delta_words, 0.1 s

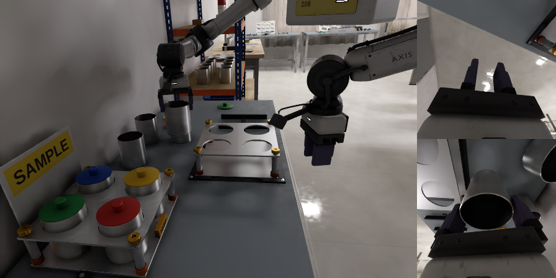R -127 284 890, -1 100 0, -99 -1 -11, 87. L 223 293 517, 0 100 0, -5 0 100, 32. Base. Camera 471, -2 42 91, 100 5 0

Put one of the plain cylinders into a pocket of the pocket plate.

R right 62 up 33 away 8 tipaway 0 close 12 L right 0 B500500500
